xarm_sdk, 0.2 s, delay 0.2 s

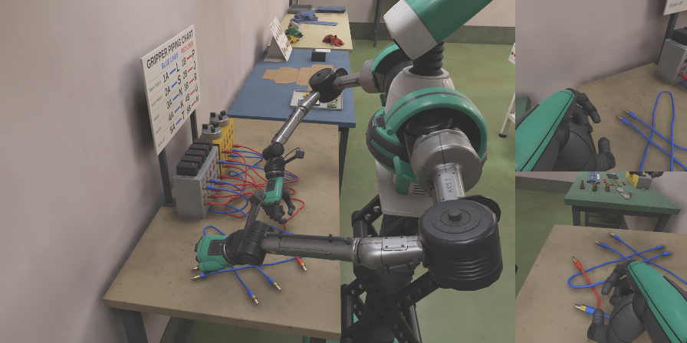R 310 11 60, -47 15 -87, 31 95 0, 12, tips 17 28 106, 18 66 107, 7 43 74, -10 40 66, -21 40 59. L 433 323 180, -1 -50 -87, -100 3 -1, 13, tips 18 -27 106, 17 -67 108, 6 -43 74, -10 -40 66, -22 -39 59. Base. Camera 232 952 818, 16 -84 -53, -98 -18 0
right.set_servo_cartesian([309.6, 10.6, 59.7, -179.9, -29.7, 161.7])
right.set_gripper_position(109)
right.move_thumb(17.2, 27.6, 106.4)
right.move_index(17.6, 66.3, 107.4)
right.move_middle(6.6, 43.4, 74.4)
right.move_ring(-10.0, 40.2, 66.1)
right.move_little(-21.3, 39.6, 59.1)
left.set_servo_cartesian([433.4, 322.6, 179.7, -179.6, -29.7, -91.9])
left.set_gripper_position(116)
left.move_thumb(17.6, -27.0, 106.0)
left.move_index(17.2, -66.9, 108.0)
left.move_middle(6.3, -43.4, 74.2)
left.move_ring(-9.9, -40.2, 65.8)
left.move_little(-21.7, -39.3, 59.2)
base.move(0.0, 0.0, 0.0)

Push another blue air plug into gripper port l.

right.set_servo_cartesian([308.9, 10.9, 33.7, -180.2, -29.3, 162.5])
right.move_thumb(17.2, 27.4, 106.4)
right.move_index(17.5, 66.1, 107.3)
right.move_middle(6.6, 43.4, 74.5)
right.move_ring(-10.1, 40.3, 66.3)
right.move_little(-21.0, 39.6, 59.1)
left.set_servo_cartesian([433.2, 322.3, 180.0, -179.6, -29.7, -91.9])
left.set_gripper_position(119)
left.move_thumb(17.6, -26.8, 106.3)
left.move_index(17.1, -67.1, 108.1)
left.move_middle(6.2, -43.4, 74.1)
left.move_ring(-9.9, -40.2, 65.6)
left.move_little(-21.5, -39.3, 59.3)
